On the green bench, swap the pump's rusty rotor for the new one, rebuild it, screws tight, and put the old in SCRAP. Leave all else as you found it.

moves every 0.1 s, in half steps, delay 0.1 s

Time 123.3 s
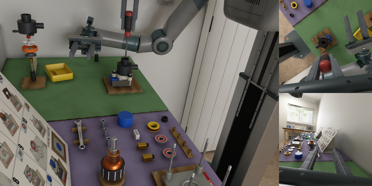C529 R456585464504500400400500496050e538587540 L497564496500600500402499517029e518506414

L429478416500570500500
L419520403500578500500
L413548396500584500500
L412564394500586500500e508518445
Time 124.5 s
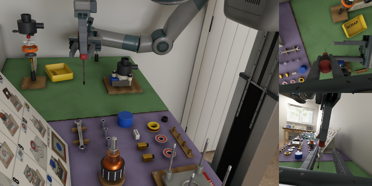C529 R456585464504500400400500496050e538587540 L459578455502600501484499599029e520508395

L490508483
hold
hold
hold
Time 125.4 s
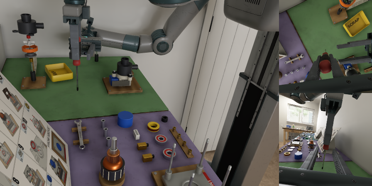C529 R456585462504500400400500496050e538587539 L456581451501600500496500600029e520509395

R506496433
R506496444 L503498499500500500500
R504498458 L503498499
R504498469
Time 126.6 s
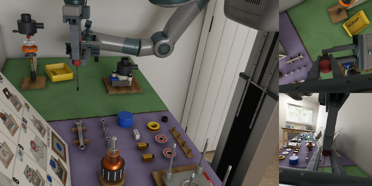C529 R456585448503500400400500497026e538587531 L456581451502600500497500600029e520509395

R505498498499500502490
R505498498499500502490
hold
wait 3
L501496498500500500527
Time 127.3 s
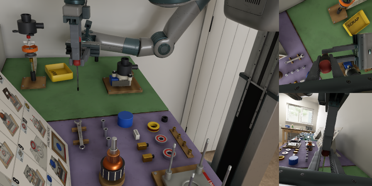C529 R456585448503500400400500497026e538587531 L456581451502600500497500600029e520509395

hold
L503498499
hold
L504490500
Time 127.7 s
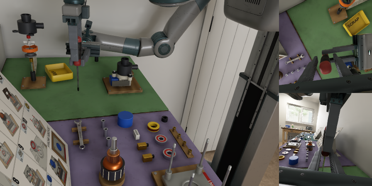C529 R456585448503500400400500497026e538587530 L456581451502600500497500600056e520509395

L504474500
L503448499e499470497
L503420497501500503500e493454495
L503400497e493444495
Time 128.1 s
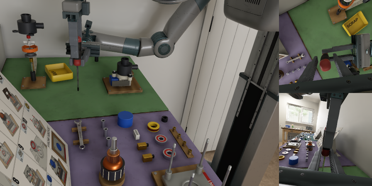C529 R456585448503500400400500497026e538587530 L456577451502600500497500600056e520508395

L506392496e497440492
L516404487499496502524e501450481
L534428471500492500500e510464454
L557460448500488500500
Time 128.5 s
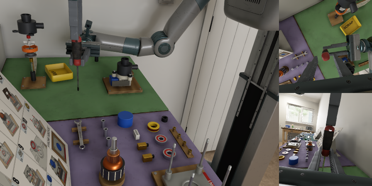C529 R456585448503500400400500497026e538587530 L457561450500600500496500600070e519499393

L578488428500484500500
R503496497506500500500 L590508414500482500500
R502494496514500504500 L600520407500480500500
R502496496526498506500 L605526405501480498500
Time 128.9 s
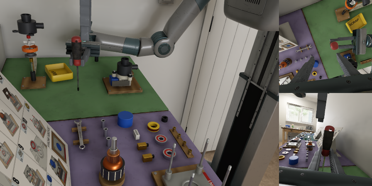C529 R456585448503501400400500497026e538587531 L467559439499600500488500599080e523497378

R500496494537498509500 L607526406501480498500e565522382
R501500492549498512500 L601526408501480498500
R500504494557498513500 L594524416501482498500
R500510494561496515500 L580520429501484498500
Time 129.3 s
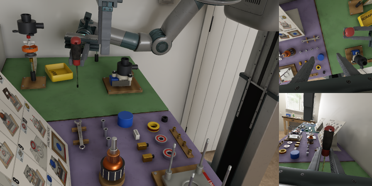C529 R456585447504521402400496495026e535585534 L483563425499600500477499597080e533501359

R500516496564494514500 L562514446499488497500
R501522498566492514500 L541510463499492497500
R497528501566492514500
R498534504566492514500 L512502492
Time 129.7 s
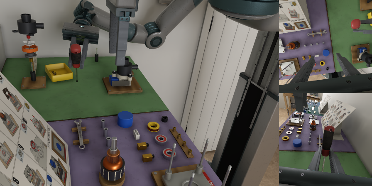C529 R456588446504553416401491490026e527580538 L492566416500600500471500596080e541503348

R498540504564492512500
R498546504564490512500
R498552504565490510500
R498558506565488510500
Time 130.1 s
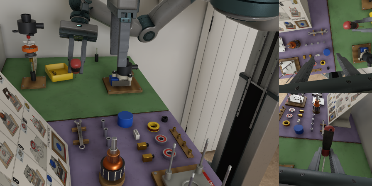C529 R455595446504579439402490482026e517572536 L492566415500600500471500596080e542504347

R500562506565488510500
R499566508563488509500
R499570508562488507500
R500574506554490505500
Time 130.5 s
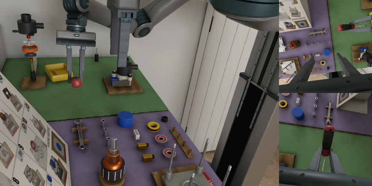C529 R455605447503596471404494472026e510565528 L492566415500600500471500596080e542504347

R500578506542492504500
R500570504527494503500
R501554503
R503538503
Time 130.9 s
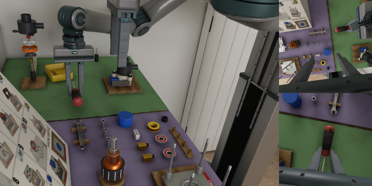C529 R454617447502600493405500468026e508561518 L492566415500600500471500596080e542504347

R503526503
R504518502
hold
R502502501500500500524
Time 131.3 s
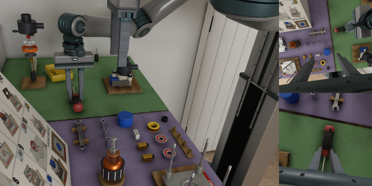C529 R455622448502600494406500467026e508562516 L493566415500600500471500596080e542504347

hold
hold
hold
hold
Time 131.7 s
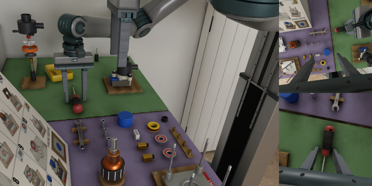C529 R454622448502600494406500467050e509562516 L493566415500600500471500596080e542504347

hold
hold
hold
R502498505 L500498504
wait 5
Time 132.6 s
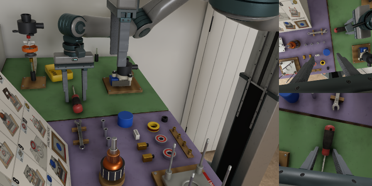C529 R454622448502600494406500467050e509562516 L492566416500600500471500596080e542504347

R502482501
R502462501
R502438501
R503424503
R506432507492500499500
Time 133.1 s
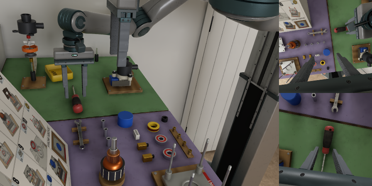C529 R454616448502600494406500467050e508561517 L492566416500600500471500596080e542504347

R509450515483500495500e493498536
R516474524470502489500
R519490532459502485490
R525500539447502482500
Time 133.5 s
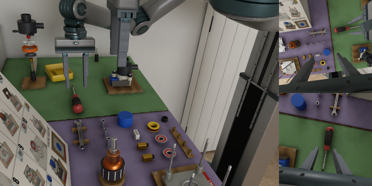C529 R456609450505599485405500467050e507561522 L492566415500600500471500596080e542504347

R528504542441502480500
R526504546437502480500
R526502546437502480500 L502496501
R526500548438502478500 L503486503
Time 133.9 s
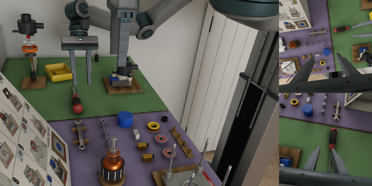C529 R460610456514588455405499469040e514569536 L492566416500600500471500596080e542504347

R526498548438502478500 L502476510
R525496549438502478500 L505478530
R527496550437502480500 L505490556
R525496549441502482500 L507512587
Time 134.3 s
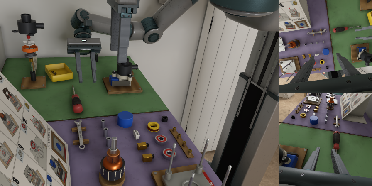C529 R464610463523566428405500470040e524576547 L492563418500600500471500596080e541502348

R522496546445502481500 L506530609
R519496538455502483500 L508544625
R514494528466500488500 L509548629e448534593
R511496515479500493500 L510550632e449534602
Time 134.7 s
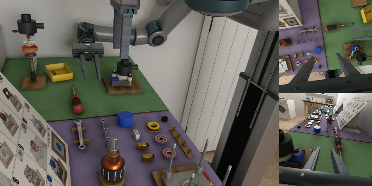C529 R467609471527540412404500471040e531580551 L493568435501600500471500596080e534505358

L510550632e452530604
R506498502 L512552633
L509550634
L510550632
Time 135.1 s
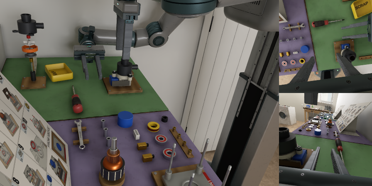C529 R468609472528534410404500471040e533581551 L495576455501600500471501596080e526510374

L510550632
L511548624
L509544612
L509538588
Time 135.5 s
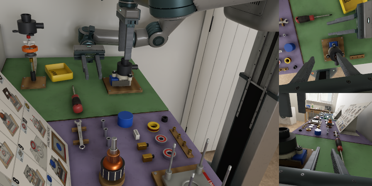C529 R467609472528534410404500471040e533582551 L496584476501600499471501596080e522516393

L506532563
L505520535
hold
hold
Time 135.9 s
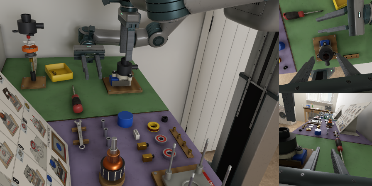C529 R467609472528534410404500471040e533582551 L497589486501600500471501596080e521520404

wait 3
R503498497
L503498497
hold
hold
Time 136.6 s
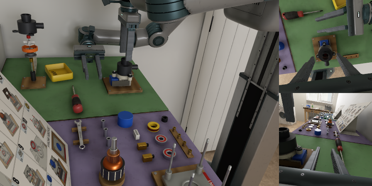C529 R467609472528534410404500471040e533582551 L497589486500600500471500596080e521520405

hold
hold
L503510499
L503526499
L503544499e507522505
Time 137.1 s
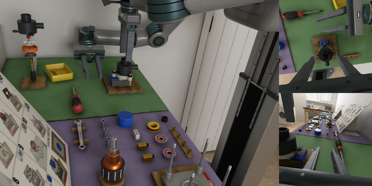C529 R468609472528534410404500471040e533582550 L497590486500600500471500596080e521520405

L503554499e507522503
L503550499e508526506
L503540499e507522503
L503528499
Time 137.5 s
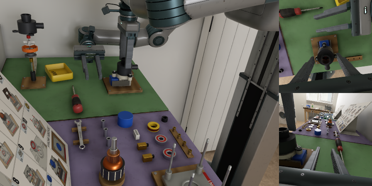C529 R468609472528534410404500471040e533581550 L497598486500600500471500596080e522524405

L503520499
L503512499
hold
hold
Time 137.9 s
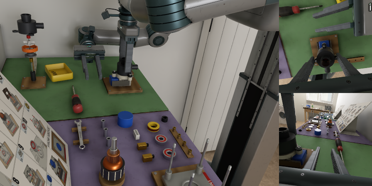C529 R468609472528534410404500471040e533581550 L497602486500600500471500596080e523526406

hold
L503498499502500501460
L503498499502500501460
L503498499500500500460
L503498499500500500490
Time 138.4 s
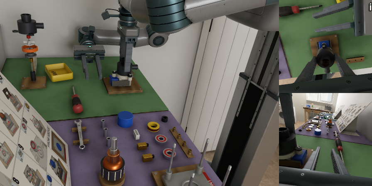C529 R468609472528534410404500471040e533581550 L497602486500600500471500596061e523527405

L503498499500500500490
L503498499500500500490
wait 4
L503496499
L503492499
L503490499
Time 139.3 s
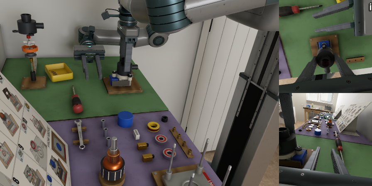C529 R468609472528534410404500471040e533581550 L497602486500600500471500596061e523527405

L503488499
L503488497
L503490497
L503492497
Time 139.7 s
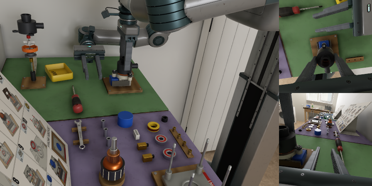C529 R468609472528534410404500471040e533581550 L497600486500600500471500596061e523526405

hold
L503496499
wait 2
L503482499
L503466499
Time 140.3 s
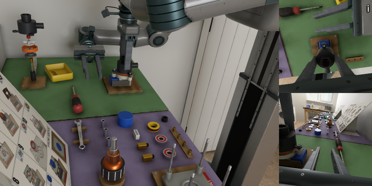C529 R468609472528534410404500471040e533581550 L497600486500600500471500596061e523525405

L503450499
L503444497
L510440487
L521442472
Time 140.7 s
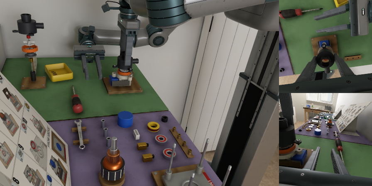C529 R468609472528534410404500471040e533581550 L497594486500600500471500596061e522523405

L543456444e504476434
L563478418
L574510401
L578542396
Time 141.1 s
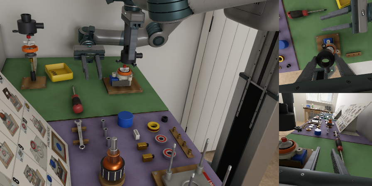C529 R467609472528534410404500471040e533581550 L501587480500600500471500596061e522519397

L572576406
L562602420
L553614436
L542610446e543562453
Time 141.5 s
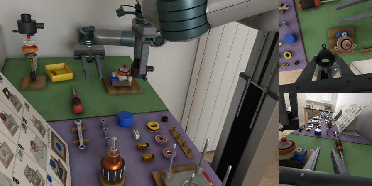C529 R468609472528534410404500471040e533581550 L512596464500600500471500596061e528525381

L531590463e533546468
L519568475
L511546489
L504530495
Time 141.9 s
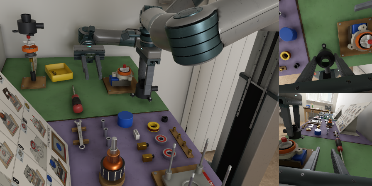C529 R468609472528534410404500471040e533581551 L517612458501600500471500596061e533534375

L503522499
L503516499
L503510499
L503504499499500502519
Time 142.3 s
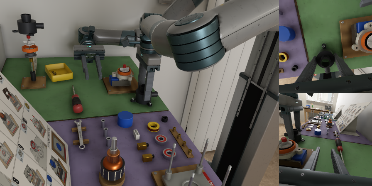C529 R468609472528534410404500471040e533581550 L517616457501600500471500596061e535536375

hold
hold
hold
hold
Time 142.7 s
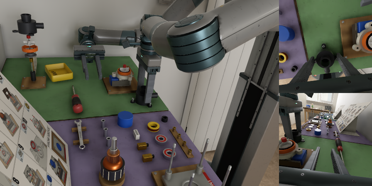C529 R468609472528534410404500471040e533581550 L517617457500600500471500596080e535537375

hold
L503484499
L503466499
L503442499
L502426501502500501460
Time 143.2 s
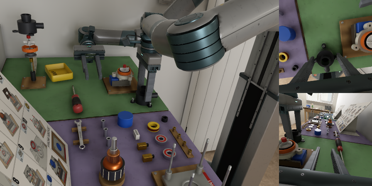C529 R468609472528534410404500471040e533581550 L517615457500600500471500596080e534536375

L493422512500500500460
L481424529500500500465
L462430554e460456553
L447438575e456458575
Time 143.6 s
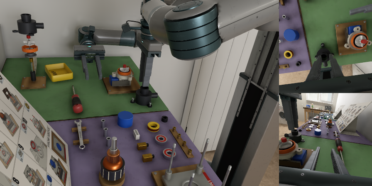C529 R468609472528534410404500471040e533581550 L516603459500600500471500596027e532531376

L435446594e454460594
L430458601
L430472599
L437486588
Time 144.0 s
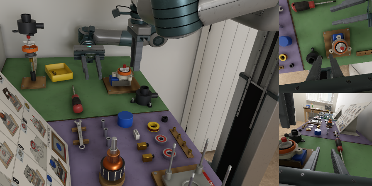C529 R467609472528534410404500471040e533581550 L505595474500600500471500596027e525524389

L451500571
L466508551
L481510529
hold
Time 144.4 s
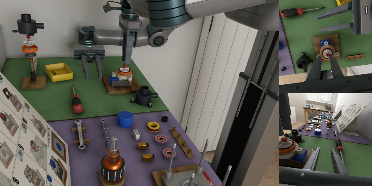C529 R467609472528534410404500471040e533581550 L497595485501600499471501596027e522523403

hold
hold
hold
L503510499
L502522501
